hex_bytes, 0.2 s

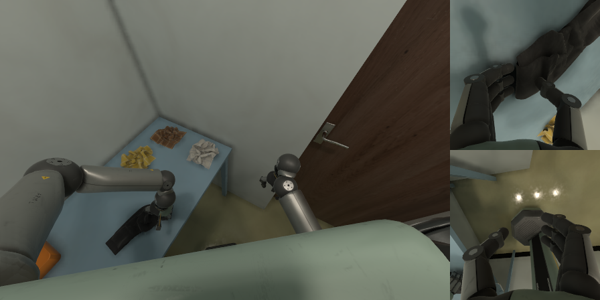R 218 723 292, 0 100 2, 85 1 -52, 57, tips 0 -38 145, 23 36 147, 0 36 147, -23 36 147. L -326 831 215, -42 91 -1, -91 -42 -1, 35, tips 0 26 144, 23 -27 146, 0 -27 146, -23 -27 146. Base. Head -9 54. Camera 1658, 0 81 58, 100 0 0

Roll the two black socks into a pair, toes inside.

8008008008008008008C180080080080080080080080080080080080080280480A7B48037FECC88007D77FC8008277FD80081B7FC80081B7FC800800800800800
